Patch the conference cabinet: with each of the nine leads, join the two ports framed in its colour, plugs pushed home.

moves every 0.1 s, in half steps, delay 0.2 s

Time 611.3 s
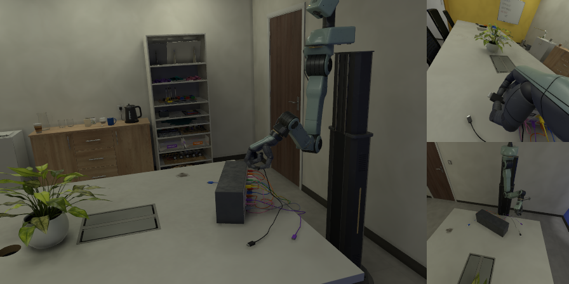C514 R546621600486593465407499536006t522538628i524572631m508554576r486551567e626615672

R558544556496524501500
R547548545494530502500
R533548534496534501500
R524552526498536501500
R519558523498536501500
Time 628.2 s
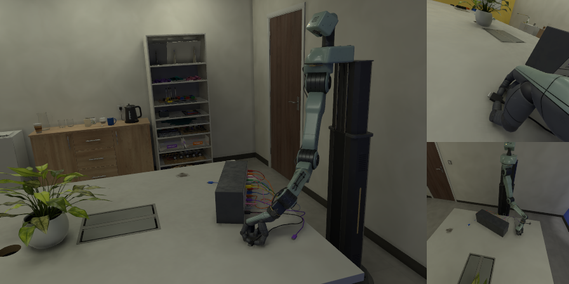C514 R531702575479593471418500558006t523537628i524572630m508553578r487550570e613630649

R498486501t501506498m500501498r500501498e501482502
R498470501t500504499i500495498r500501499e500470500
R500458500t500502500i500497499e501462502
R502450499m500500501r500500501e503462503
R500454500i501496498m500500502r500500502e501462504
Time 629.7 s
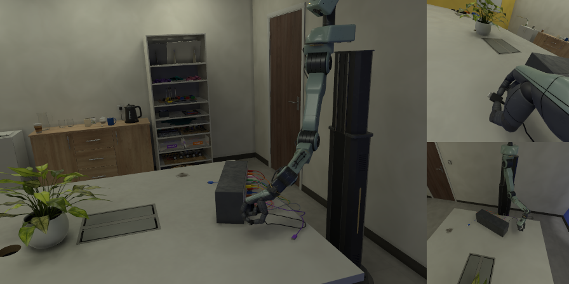C514 R531673575479593471418500558008t522536629i524572631m508554578r487551569e614603649

R500462500e501462502
R500468500e500462500
R498480501e498464499
Re499480498
R500498500
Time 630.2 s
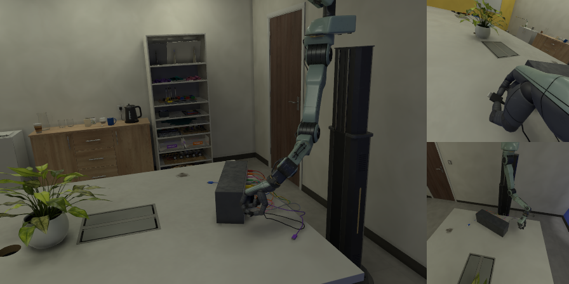C514 R530664575479593471418500558008t522536629i524572631m508554578r487551569e613592649

hold
hold
hold
R505500511t501504498m500499501r500499501
R514502525t502505497i501494497m500499500r500499500
R526502546m500500499r500500499
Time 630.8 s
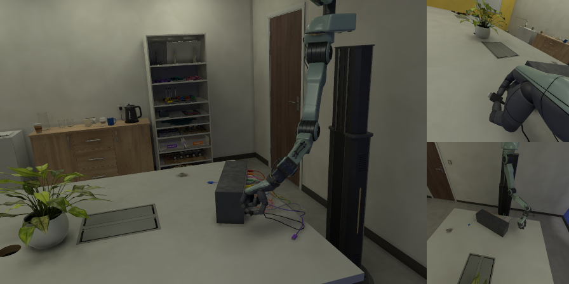C514 R531664575479593471418500558007t522536629i524572631m508554578r487551569e614593650

R536502564t501506498i501493497m500501498r500501498
R543506581
R548508590t501508497i501491496
R547508595499504502500t502509497i502490496
R545508595499508502500t502511496i502489495
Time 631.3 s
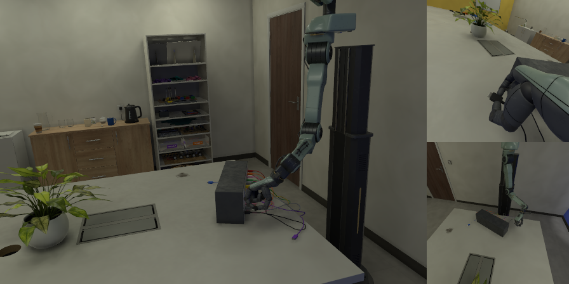C514 R540665592480593471418500558007t523537628i524572631m508554576r487551568e625599669

R538508587497516503500t502512495i502488494
R531508576497524503500t502513495i502487493
R521508558497530503500r500500499
R514506540497534503500
R507504525499534502500
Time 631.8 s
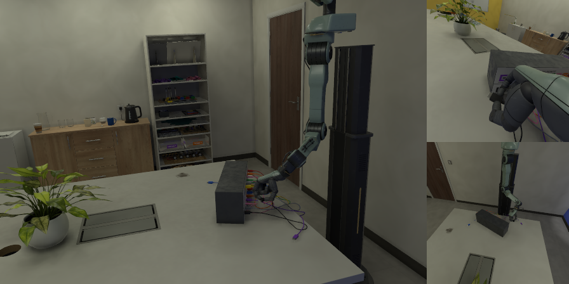C514 R550667615473592471428500569007t523537628i524571631m508554576r487552568e636601686

R505504517501536502500
R505504515500536500500
R504502513500536500500
R503502516501536498500t502512495i502489494m500500499
R503502516503536497500t502510496i502490495
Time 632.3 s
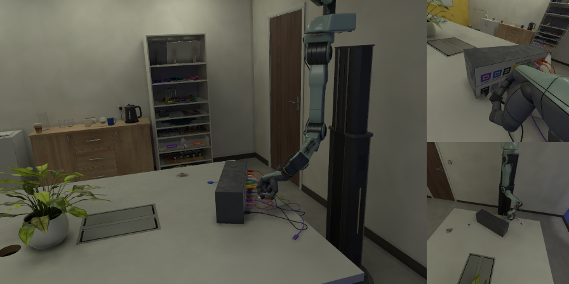C514 R552668623462591480455500589007t523537629i524571631m508554576r487551567e633601680

R502502520503536495500t502511495i502489494
R500502527503536495500t502513495i503488493
R499506546503532495500t502512496i502489494
R498510563502528493500t502510496i502490495
R497512576503520495500t502508497i501491495
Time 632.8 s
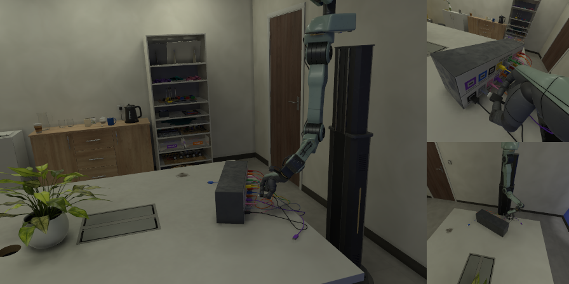C514 R552669630461592496487499599006t523537628i525571631m508554575r487551567e628600673

R494512579503512497500t501507497i501493496
R496510564501508498500t501506498
R496506543t501508497i501492496
R497504524t501507498i501493497
R499500511t501506498i501494497
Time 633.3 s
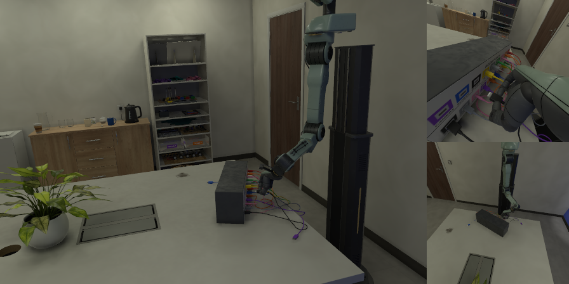C514 R551672649465593502502499600007t523537628i524571631m508554575r487551567e631601680

R499500504
R501500502
hold
hold
hold
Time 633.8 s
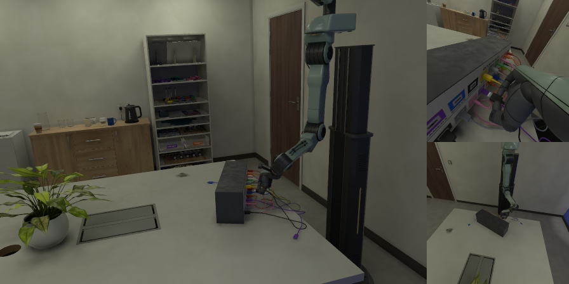C514 R551673651464593502502498600007t523537629i524571631m508554575r487551567e632601681

R490500501502502499500
R480498504501502498500
R468498505501500496500
R461498508501502496500
R464498506499502496500
R474500504
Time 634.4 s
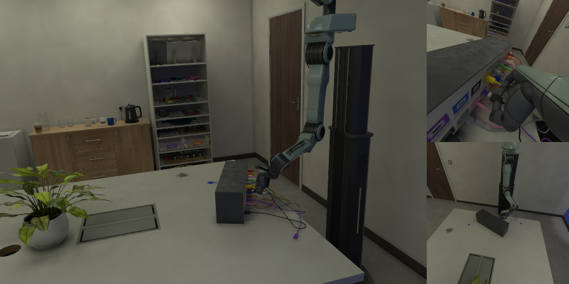C514 R546672652466594504503497600007t523537629i524571631m508554575r487551567e627601677

R486500502
R494498502
R494500502t501507497i501493496
Rt502509497i502491496
R499502502t502510496i502490495
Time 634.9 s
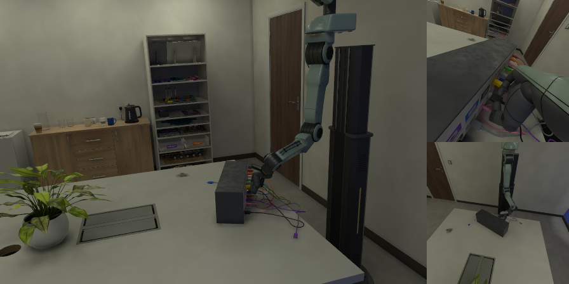C514 R541672653467594503504498600007t523537629i524571631m508554575r487551567e625600675

Rt502512495i502489494
Rt502513495i502488494
Ri502488493
hold
R499502504500502500500t502514494
R497502505
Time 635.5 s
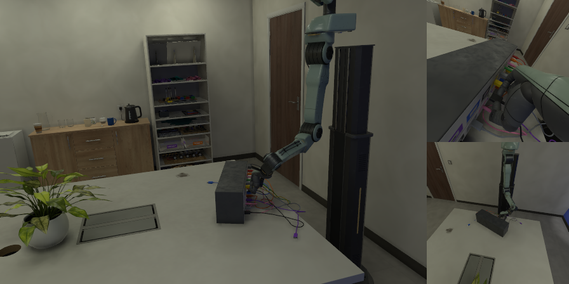C514 R541672653467594504504497600007t523537629i524571631m508554575r487551567e625600675

R495502506499502498500
R493504506
R493504506
R493504506
R493504506498500501500
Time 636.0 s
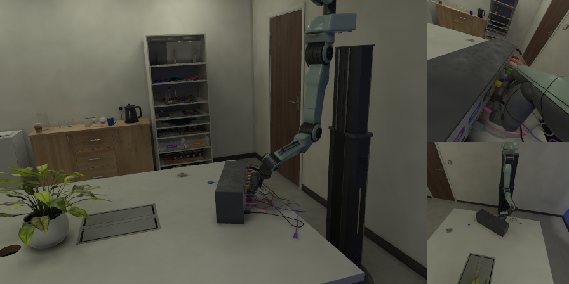C514 R539672653468595505505497600007t523537629i524571631m508554575r487551567e623600674

hold
R495502506
hold
hold
hold
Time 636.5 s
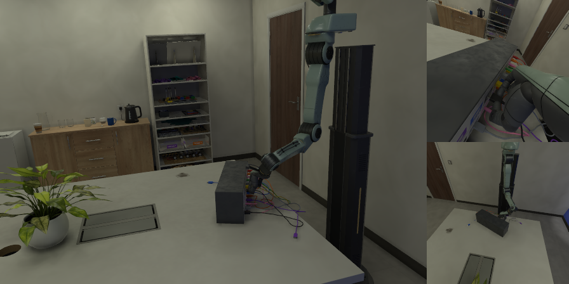C514 R539672653468595505505497600007t522537629i524571631m508554575r487551567e623600674

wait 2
R495504506t503517493i503485492m500500501r500500501
R493504504498502501500t504526487i505477485
R490504503498504501500t505529484i506474482
R487504504496506499500t505531483i506473481
R485504505
R485504505
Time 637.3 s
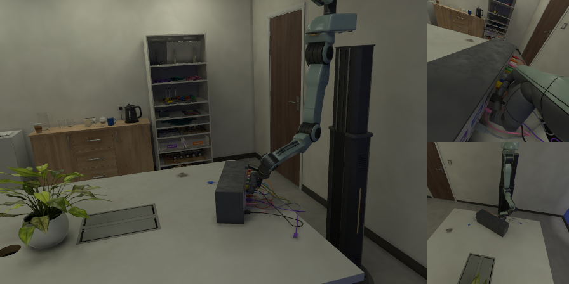C514 R538672653468595505509498600006t522537629i524570631m508554576r487552568e621599673

R485504505498500501500t504531482r500500499
R482504503
hold
hold
hold
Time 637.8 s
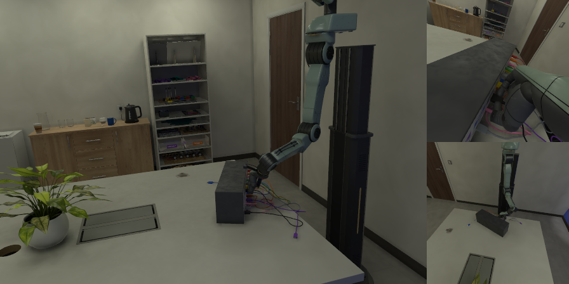C514 R537672653468594506510498599006t521537629i524570631m508554576r487551567e620599672

R486504502
R484504503
R482502501
hold
R480502502
R479502500
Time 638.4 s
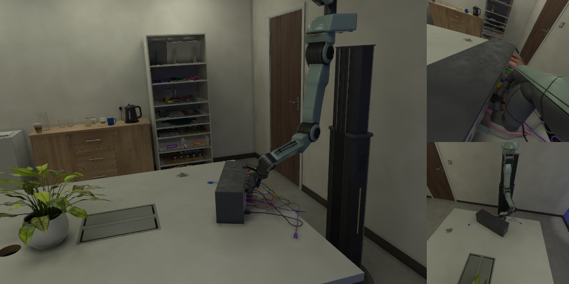C514 R537672654468595506510497599006t520537629i524570631m508554576r487551567e620599672

hold
hold
hold
R489502499
R495502497t505524487i505478486
R497502497t501508496i501492496
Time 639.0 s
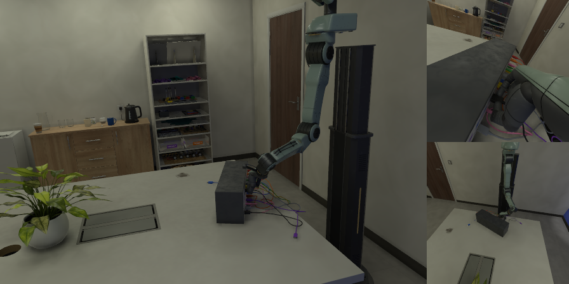C514 R536672653468594506510497599006t520538629i524571631m508554576r487551567e620599672

R497500497t500499500i500499500
R502490493i500501500
R507476494t500499500
R510456499t500498500i500500499
R512442511i500500499
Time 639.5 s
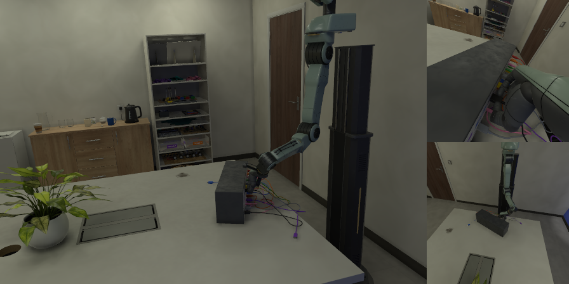C514 R537669653468595505510499600008t520537629i524573632m508554576r487551567e621599673

R496438535499500498500t501496500i500506499m500499505r500498505
R480438558t501494500i499509499m500498509r500497507
R467438572499500498500t501495500m500498509r500497508
R464442582501502498500t501498500m500500507r500499507
R463446586501502498500t501501500m500501505r500500505
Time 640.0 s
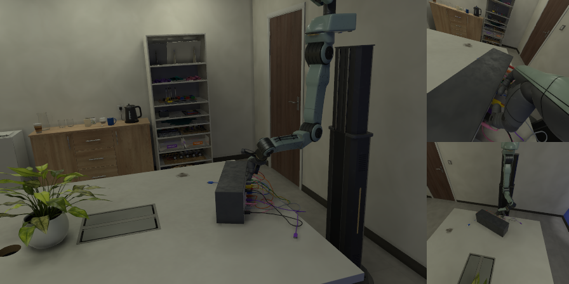C514 R534652664469595503509500600017t521530629i523581630m508552584r487548574e625600678

R462450584501500498500r500500503
R461454587501500498500r500500502
R458456590501500496500
R456462590501500496500
R456468592501502498500
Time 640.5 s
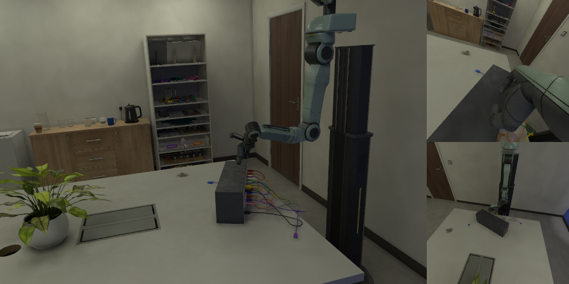C514 R524639688473596502509500600018t522531629i523582630m508553589r487548579e621600680

R457474594501502498500
R455478595501500496500
R455486595501500496500
R455494595501500496500
R454500597503500495500
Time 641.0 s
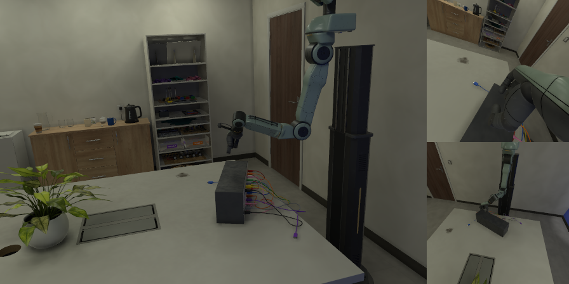C514 R512632714477597501509501600018t522531629i523582630m508553589r487548580e609598684

R454506597501500496500
R455514595501500498500
R455518595501500498500
R455526595501500498500
R456530592501502498500
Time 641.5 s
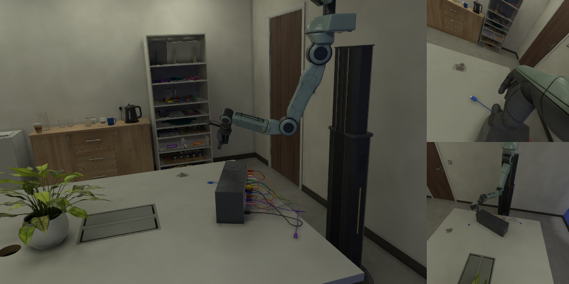C514 R500634741482598501509501600018t522531629i523582630m508553589r487548580e595592693

R461534580
R467534566500500500500
R478528546
R485518527
R493510511
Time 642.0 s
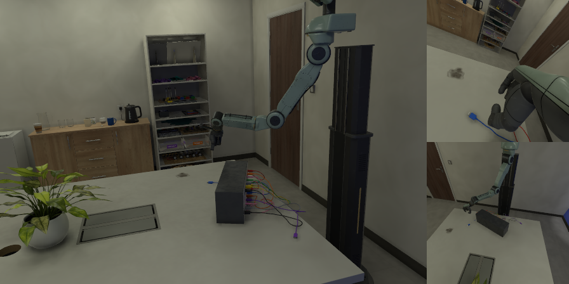C514 R490643761485599500509501600018t522531629i523582630m508553589r487548580e582584703

hold
R499500498
hold
hold
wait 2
R499500498
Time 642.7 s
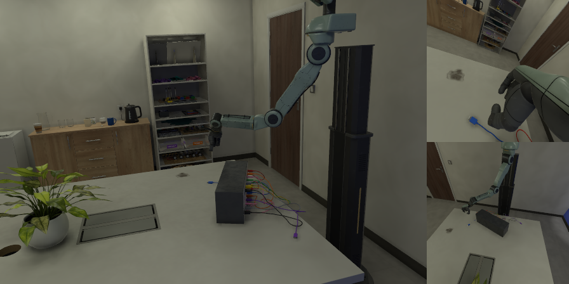C514 R489644763484599501510501600018t522531629i523582630m508553589r487548580e581583703

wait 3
R500502500
R500510500e498508501
R500522500e498520501
R500534500e498532501
R500542500e498538501
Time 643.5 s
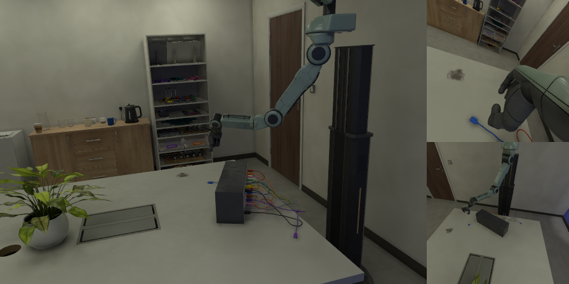C514 R489647763484599501510501600018t522531629i523582630m508553589r487548580e581585703

R500548500e498540501
R500546500e498538501
R500538500e498538501
R500534500e500538500
R500536500e500538500
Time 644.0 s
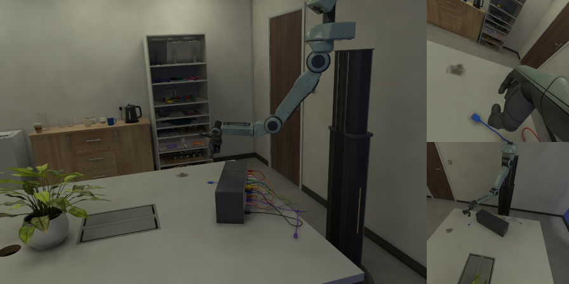C514 R489658763484599501510501600018t522531629i523582630m508553589r487548580e581596703

R500538500e500538500
R500540500e498538501
R500536500e500538500
R500534500e500538500
R500536500e500538500
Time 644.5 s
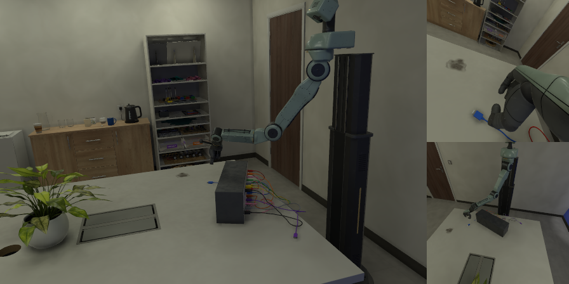C514 R489669763484599501510501600018t522531629i523582630m508553589r487548580e581607703

R500538500e500538500
R500538500e500538500
R500536500e500538500
R500536500e500538500
R502538499e500538500
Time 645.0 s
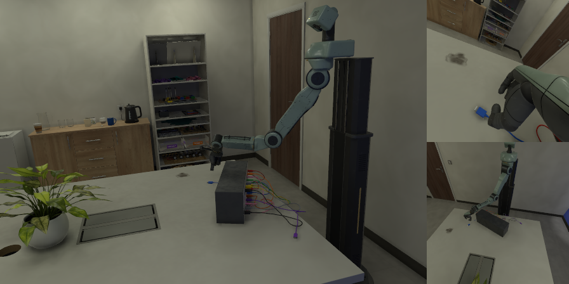C514 R489679763484599501510501600018t522531629i523582630m508553589r487548580e581617704

R502536499e500538500
R500534500e500538500
R500526500e498538501
R500516500e500528500
hold
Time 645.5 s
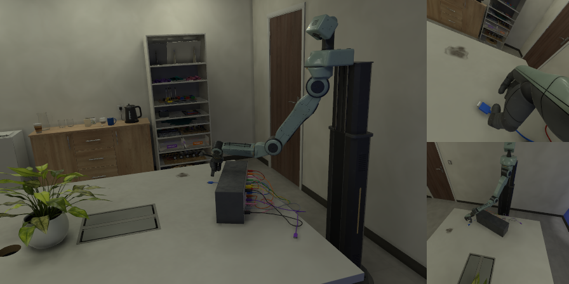C514 R489689763484599501510501600018t522531629i523582630m508553589r487548580e581628703

hold
R496510495500498500500
R491522492
R489538491500494500500
R489546491500492500500
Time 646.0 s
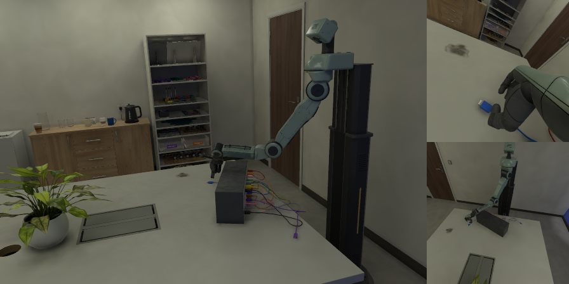C514 R489692762484599501509501600018t522531629i523582630m508553589r487548580e580629703

R494542493
R497528497
R500514500
hold
hold
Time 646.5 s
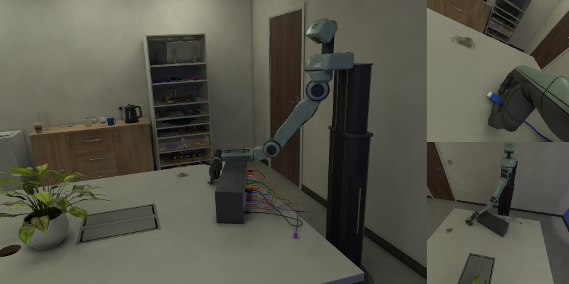C514 R487701761484599500505501600017t522531629i523582630m508553589r487548580e578627703

hold
Rt500499500
R500502500
R500504500
R500506500
Rt500503500i500497500
Rt500505500i500496500
R499504498i500496500
Ri500496500
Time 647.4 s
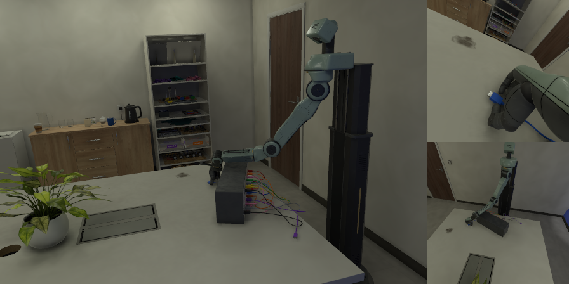C514 R487702761484599500505501600013t522534628i523579630m508553589r487548580e578627704

R502504499i500496501
Rt500502501i500496501
Rt500502500i500496500
Rt500503500i501495500
Rt500500499i500499499
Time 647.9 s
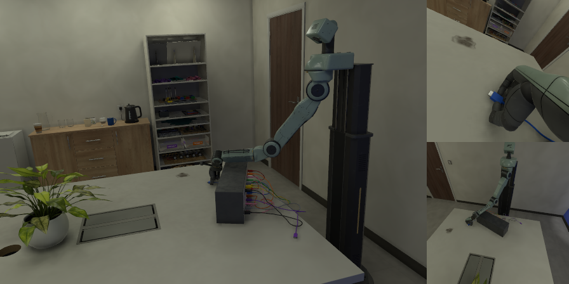C514 R487701761484599500505501600008t522536629i524574631m508553589r487548580e578628703

Rt501502499i501497499m500499498r500500498
Rt501505498i501495497m500500496r500500496
Rt501506498i501494498
R499506498t501507498i501493498m500500496r500500496
Rm500500496r500500497
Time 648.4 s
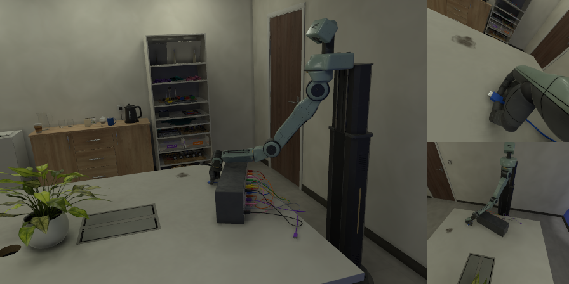C514 R487702761484599500505501600006t523537628i524572630m508553586r487548576e578628703

Rm500500496r500500497
Rm500500496r500501497
hold
Rm500500496r500501497
hold
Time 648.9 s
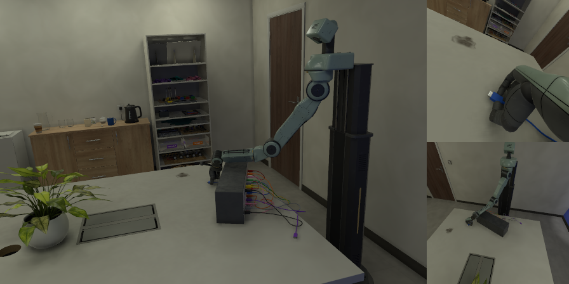C514 R487702761484599500505500600006t522537628i524572630m508553580r487549571e578627703

Rm500501497r500501497
hold
R502500501t501510496i501490495r500502499
R506490505t501512495i502488494
R509482508t501511496i502489495r500501499
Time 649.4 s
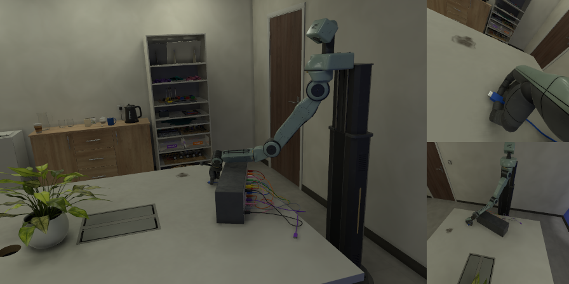C514 R487702761484599500505501600006t522537628i524572630m508554576r487551568e579628703

R511476509t501507498i501493497m500500499
R508480506t501506499i501494498
Rt501506498
R500500500
Ri501494497
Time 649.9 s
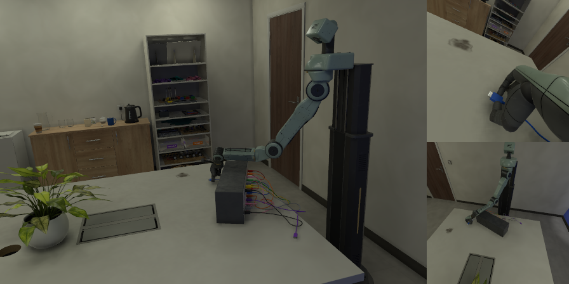C514 R489697762484599500505501600006t522538629i524572631m508554575r487552567e581629703

hold
R500496500
R500488500e500490500
R500478500e500478500
R500468500e500466500
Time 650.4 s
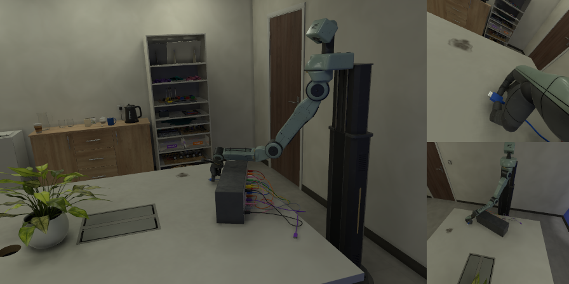C514 R489695763484599500505501600006t522538628i524572631m508554575r487552567e581629704

R500458500e500460500
R500450500e500460500
R500452500e502462499
R500460500e500462500
R500464500e500462500
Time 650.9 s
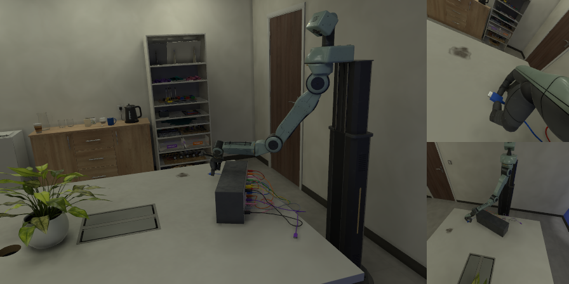C514 R489684763484599500505501600006t522538628i524572631m508554575r487552567e581619703

R500464500e500462500
R500462500e500462500
R500462500e500462500
R499460498e500462500
R499462498e500462500
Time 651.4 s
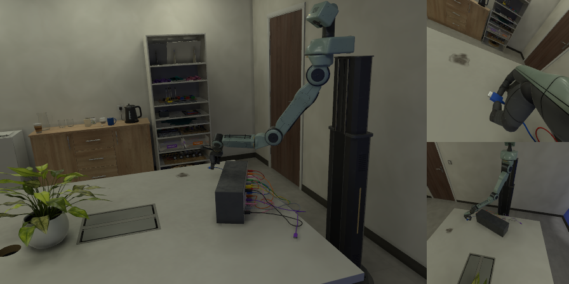C514 R489673763484599500505501600006t522538628i524572631m508554575r487552567e581608704

R500462500e500462500
R500464500e500462500
R500464500e500462500
R500462500e500462500
R500462500e500462500
